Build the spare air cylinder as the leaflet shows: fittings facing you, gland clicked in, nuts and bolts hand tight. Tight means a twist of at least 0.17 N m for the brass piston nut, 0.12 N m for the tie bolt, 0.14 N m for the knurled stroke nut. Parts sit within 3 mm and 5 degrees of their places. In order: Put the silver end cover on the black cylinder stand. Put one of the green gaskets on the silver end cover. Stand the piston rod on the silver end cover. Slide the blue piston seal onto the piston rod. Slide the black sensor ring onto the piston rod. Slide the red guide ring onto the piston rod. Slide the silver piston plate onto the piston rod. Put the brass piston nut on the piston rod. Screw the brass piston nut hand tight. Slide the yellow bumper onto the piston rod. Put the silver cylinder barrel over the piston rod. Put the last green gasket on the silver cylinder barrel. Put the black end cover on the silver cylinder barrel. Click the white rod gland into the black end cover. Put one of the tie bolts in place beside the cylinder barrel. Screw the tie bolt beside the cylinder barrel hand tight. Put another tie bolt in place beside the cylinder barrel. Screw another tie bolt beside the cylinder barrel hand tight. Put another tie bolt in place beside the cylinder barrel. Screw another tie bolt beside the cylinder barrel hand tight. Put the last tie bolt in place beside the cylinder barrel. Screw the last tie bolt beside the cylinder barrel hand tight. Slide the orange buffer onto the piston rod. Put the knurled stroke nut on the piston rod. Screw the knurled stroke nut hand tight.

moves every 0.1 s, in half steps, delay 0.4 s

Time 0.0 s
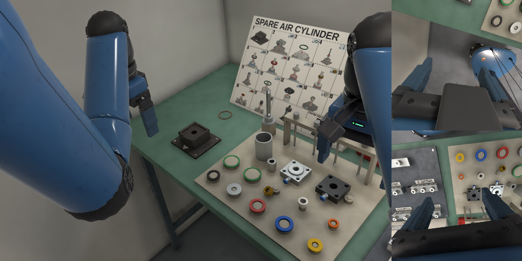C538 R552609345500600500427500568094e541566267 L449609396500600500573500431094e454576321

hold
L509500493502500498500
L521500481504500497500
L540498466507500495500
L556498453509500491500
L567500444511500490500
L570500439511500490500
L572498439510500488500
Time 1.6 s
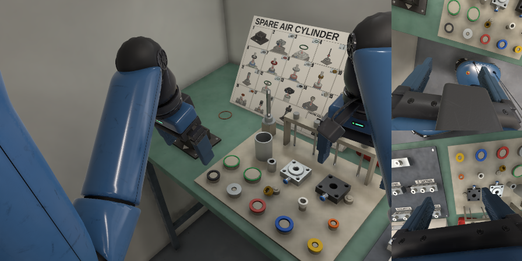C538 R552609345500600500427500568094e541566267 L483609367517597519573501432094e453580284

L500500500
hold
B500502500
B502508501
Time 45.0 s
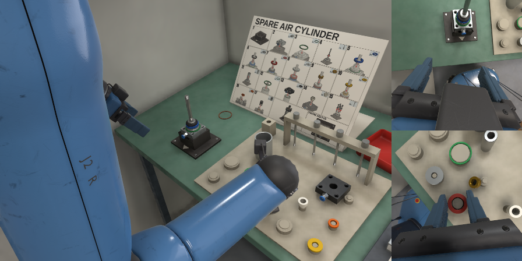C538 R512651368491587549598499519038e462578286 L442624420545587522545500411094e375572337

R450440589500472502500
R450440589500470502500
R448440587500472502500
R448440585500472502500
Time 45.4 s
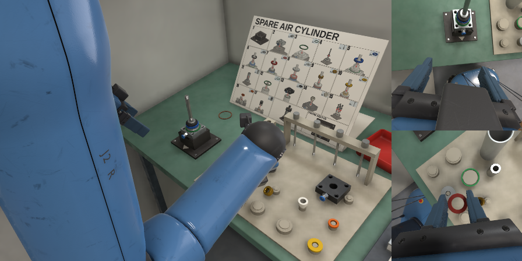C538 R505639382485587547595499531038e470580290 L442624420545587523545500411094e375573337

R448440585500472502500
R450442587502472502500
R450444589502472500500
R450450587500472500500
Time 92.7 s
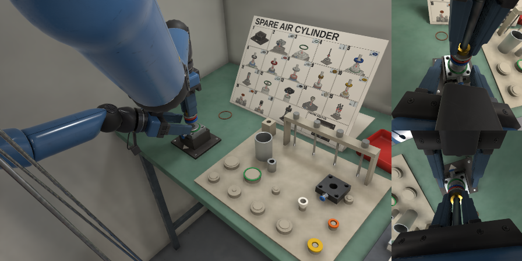C538 R475631436500600500441500581022e476560357 L472641435578550538543500410058e383578354

hold
L500498498500500500460
L496498502500500500490
R500498498500504500500 L496500504500500500490
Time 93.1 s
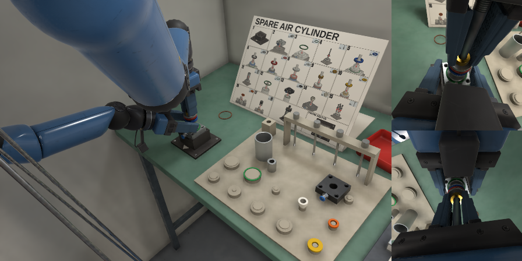C538 R475631436500600500441500581022e476560357 L475641437578550538543500410047e384579357

R500500500500534500500 L496500504500498500490
R500500498500564500500
R500498498500578500500
R500498500500582500500
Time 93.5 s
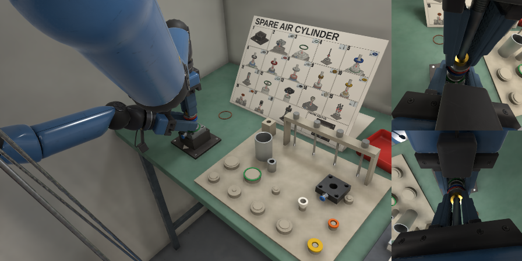C538 R475631436500600501442499582022e476560357 L476641436578550537542500409038e384579357

R500498500498580500500
R500498500500580500500
R500498498500582500500
R500498500500576500500
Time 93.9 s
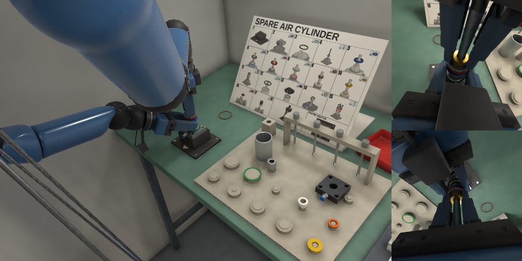C538 R475631436500600501492499600022e475560357 L476641436578550537543500410038e384579357

R500498500500548500500
R500498500500520500500
hold
hold
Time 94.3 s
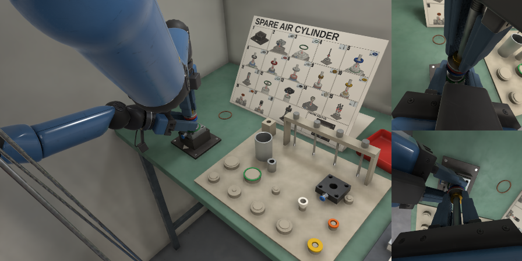C538 R475631436500600500549500587023e475560357 L475641436579550536542500409038e385579357

L498500504500496500518
hold
hold
hold
L496500498
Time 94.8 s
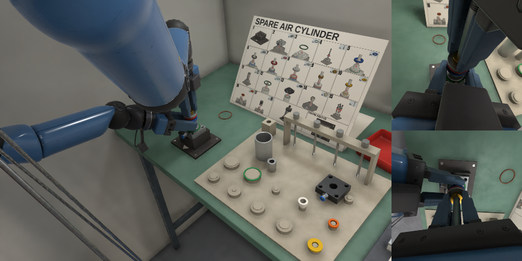C538 R475631436500600500556500583023e475560357 L475641436578550536542500409038e384579357

L483498492
L468494485500500500524
L458490478498500504500
R498500500 L451484475497500508500
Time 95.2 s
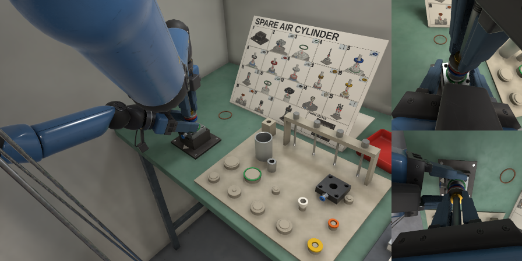C538 R475631436500600500556500583023e475560357 L475641437578550537543500410056e384579357

R498508500 L449478473493500515500
R500518500 L449474473490500519500
R500522500 L451472475488498523500
R500522500500498500515 L453472476486498525500
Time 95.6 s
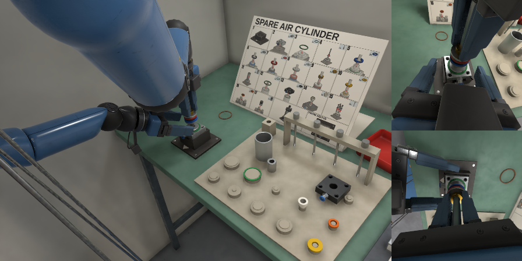C538 R475631436500600500556500583023e475560357 L468639433577552537543500410080e381577349

R500514500500498500509 L456472478486498525500
R500500500 L456472478486498525500
R500478498 L453472476488500525500
R500456498 L456472478488500525500
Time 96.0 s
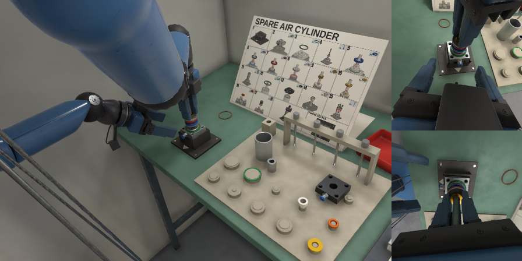C538 R475635436500600500556500583023e475559358 L457634427567566533544500410080e377574341

R500426498 L464476479488500521500
R502404498 L472480485491500515500
R509406487500502500500 L485488491495500509500
R519426470500504502512
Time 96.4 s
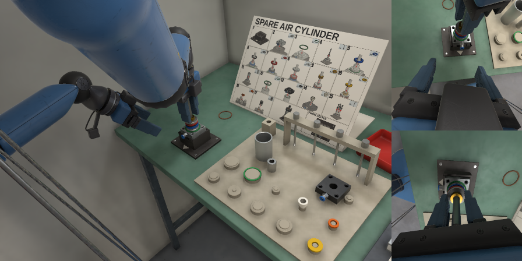C538 R475633436500600500555500583032e475560357 L446627423553580527545500410080e376573338

R537474442503512506500
R552518419507518509500
R559540406509522511500
R559540406509522511500
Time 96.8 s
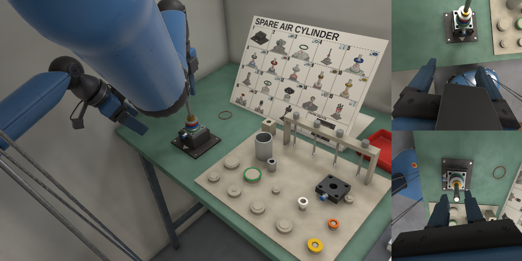C538 R476616435500600501556499583032e476562355 L441624420545586522545500411080e376572337

R559540408509522511500
R558542410511524511500
R558540410511524509500
R559540408511522509500
